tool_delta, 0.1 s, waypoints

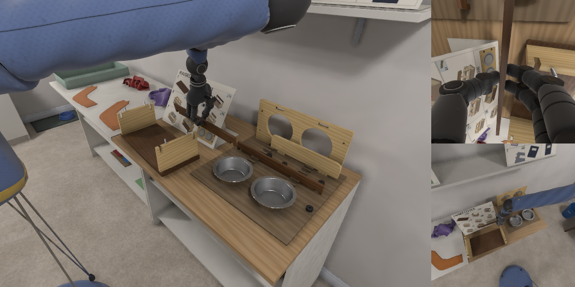R -63 503 939, 1 96 27, -74 19 -65, 4, tips 0 -15 176, 15 12 177, -15 11 178. Base. Camera 685, 0 56 83, 100 0 0

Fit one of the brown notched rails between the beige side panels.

R465509498496500500496t500522489i500482492m500481491 B500501500
